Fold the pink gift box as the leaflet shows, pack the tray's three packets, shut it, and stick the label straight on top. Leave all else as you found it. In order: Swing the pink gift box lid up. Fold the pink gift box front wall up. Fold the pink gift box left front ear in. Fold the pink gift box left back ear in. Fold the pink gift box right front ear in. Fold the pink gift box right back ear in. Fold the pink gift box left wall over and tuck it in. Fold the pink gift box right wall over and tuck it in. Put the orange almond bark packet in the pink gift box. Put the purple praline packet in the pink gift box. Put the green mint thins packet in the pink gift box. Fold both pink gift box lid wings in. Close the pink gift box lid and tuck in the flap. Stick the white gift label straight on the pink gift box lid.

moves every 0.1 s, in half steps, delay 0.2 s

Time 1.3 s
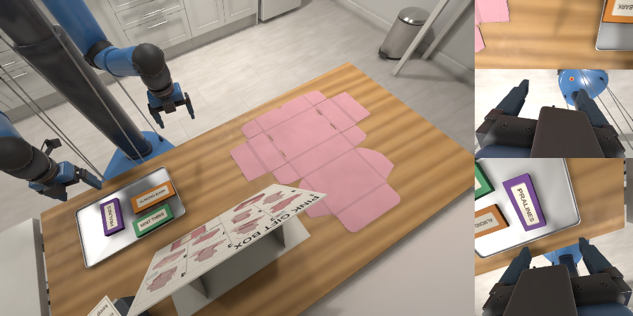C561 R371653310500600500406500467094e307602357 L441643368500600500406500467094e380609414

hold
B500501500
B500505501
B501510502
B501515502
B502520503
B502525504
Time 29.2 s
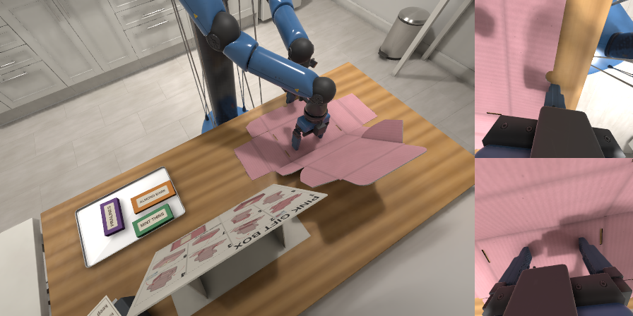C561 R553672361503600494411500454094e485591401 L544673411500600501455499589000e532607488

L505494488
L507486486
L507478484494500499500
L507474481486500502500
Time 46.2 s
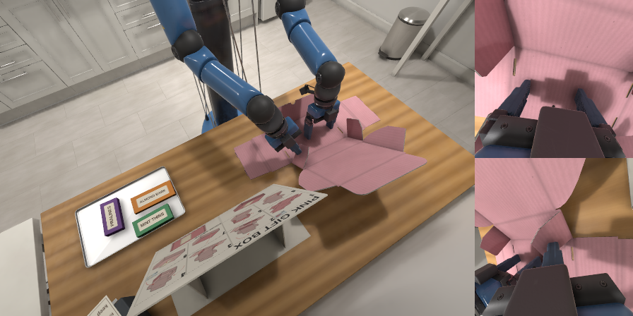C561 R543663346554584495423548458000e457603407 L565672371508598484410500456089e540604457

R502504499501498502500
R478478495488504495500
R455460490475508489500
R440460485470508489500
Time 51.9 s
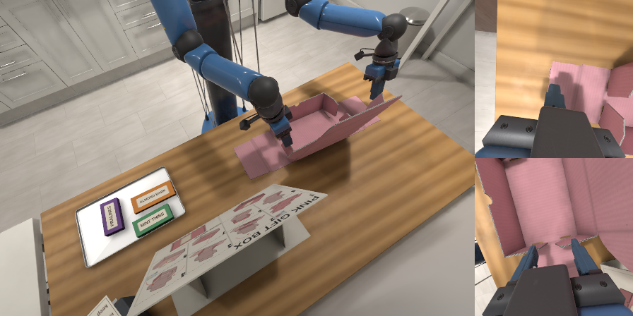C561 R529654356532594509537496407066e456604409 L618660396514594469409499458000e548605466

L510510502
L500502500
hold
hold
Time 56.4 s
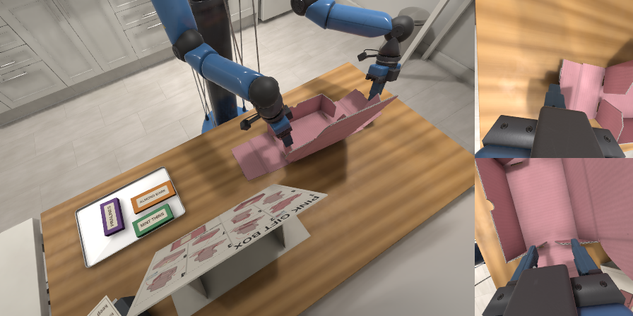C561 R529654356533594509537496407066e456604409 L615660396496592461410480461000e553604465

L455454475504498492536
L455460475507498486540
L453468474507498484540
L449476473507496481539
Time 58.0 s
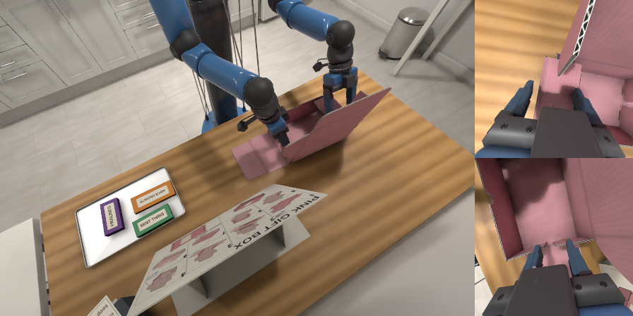C561 R528655355535594505537491407047e454605411 L579652379520588457410499457077e535607476

hold
hold
hold
L502520493499500496500
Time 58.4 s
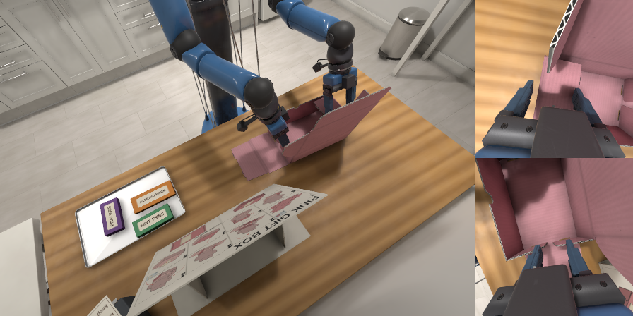C561 R528655355535594505537491407047e454605411 L579652379519588456410499457077e535607476

L501530486496500495467
L505524488
L509518492502500496500
R500518500501500504500
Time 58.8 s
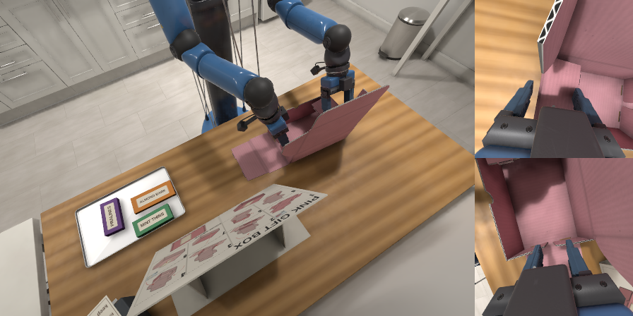C561 R528655355534594505537492407047e454605410 L578654378519587454409498458078e534607477

hold
hold
hold
hold
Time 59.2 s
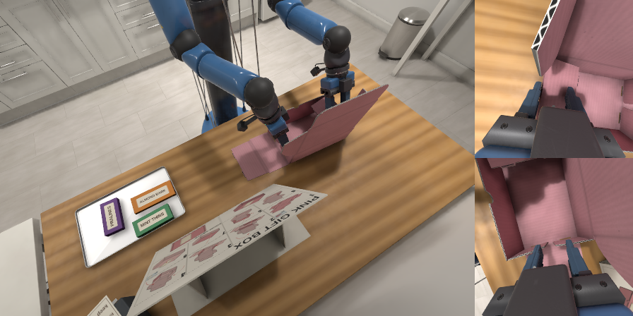C561 R528655355534594505537492407046e454605410 L578654377520586454409498458048e534607477

hold
L509514498503500497506
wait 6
L507516496502500499500
L508528491
L507544484
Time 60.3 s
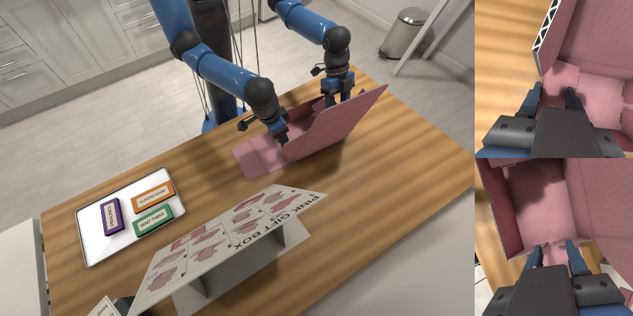C561 R528655355534594505537492407046e454604410 L579654377520586454409499458048e534607477

L513558478
L517570483505498496490
L521580488
R508506491501500502500 L508508491501500502500
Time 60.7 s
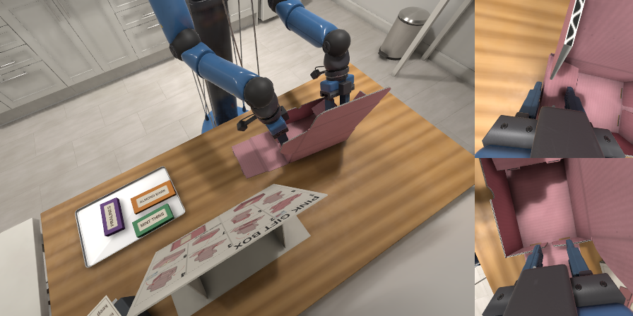C561 R527656355534594505536492407047e454604410 L578656375519586452409498459047e535607475

L508508491503500500510
hold
hold
L501508502502498496495
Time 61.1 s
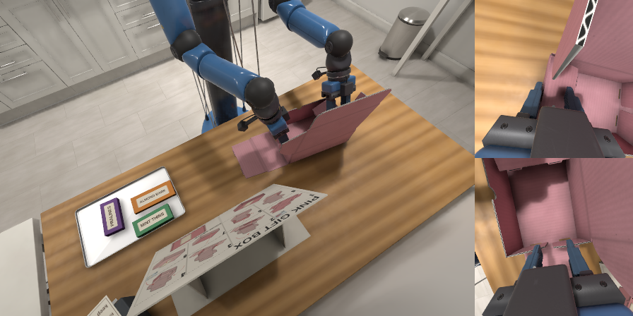C561 R528655355534594506536492407048e454605410 L579656373517585451408495460045e535607475

hold
hold
hold
hold
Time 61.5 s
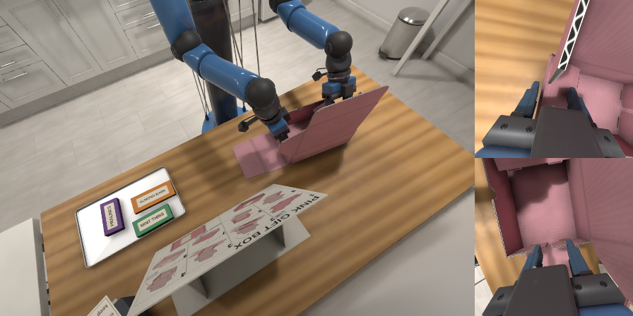C561 R528655354534594505536492407048e454604410 L579656373519585451409497459056e535607475

hold
hold
hold
hold
hold
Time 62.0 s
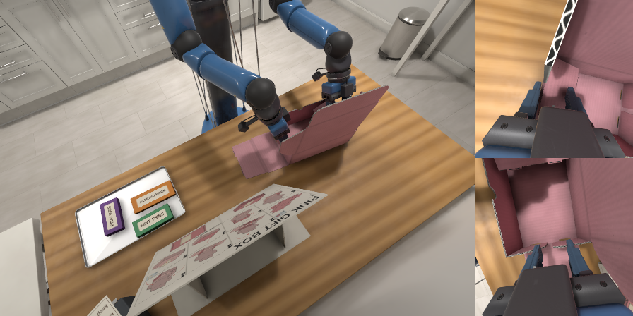C561 R528655354534594505536492407048e454604410 L579656373519585451409497459049e535607475

L501508502501500502495
hold
hold
hold
hold
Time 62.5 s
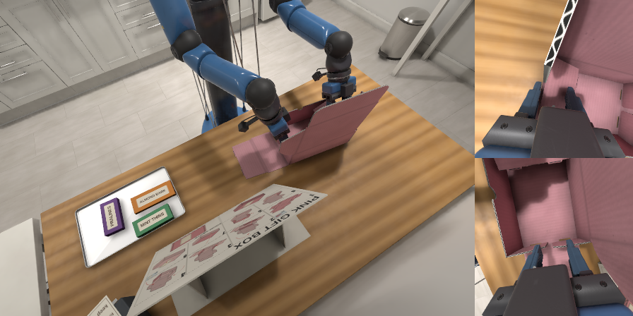C561 R528655354534594505536492407048e454604410 L579656373519585451409497459048e535607475

hold
L503510500503502500507
L509522498506506498500
L518538493507510496500
L521552488507506496500
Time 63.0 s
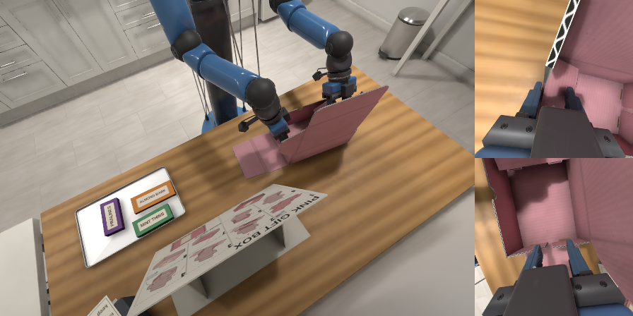C561 R528655354534594505536492407048e454604410 L579656373518586451408497460046e535607474

L521568485507502496490
L524580485
R511508488501500502500 L511510488501500502510
R511510485 L504498486500500503506
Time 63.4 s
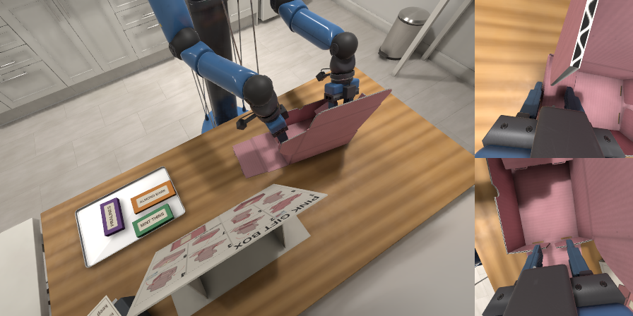C561 R527654356535594505536491407048e454604410 L580657372513586450406495467045e538606471

hold
hold
hold
hold
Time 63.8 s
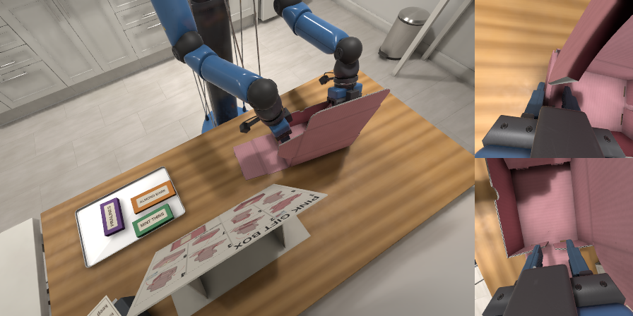C561 R529655353534594505536492407048e455605410 L582659369512587451406494467041e538607470

hold
hold
hold
hold
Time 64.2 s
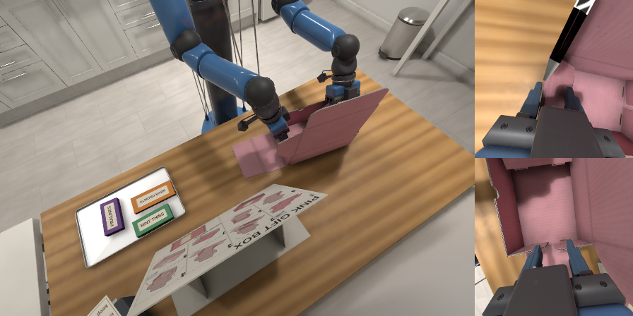C561 R528655354534594505536492407048e454604410 L581658371513586451406495466045e538607471

L500500500
hold
R500506500
hold
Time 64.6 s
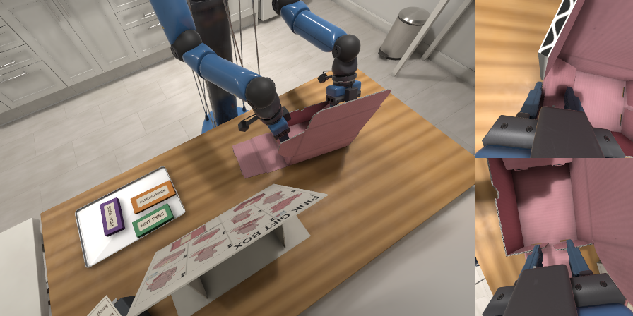C561 R528655354534594505536491407048e454604410 L581658371513586451406495466045e538607471

R500506500501500502497
R500512500
R500518500501500502494
R499522498 L499502498
R499524498 L495502497
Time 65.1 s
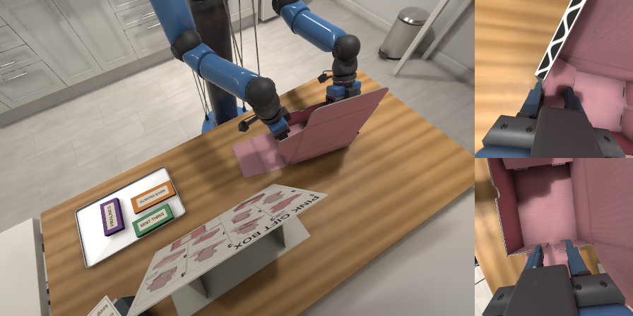C561 R528655354534594505536492407045e454604410 L581658371513586451406495466045e538607471

R497524497 L493502495
R497524497 L495504494
hold
hold
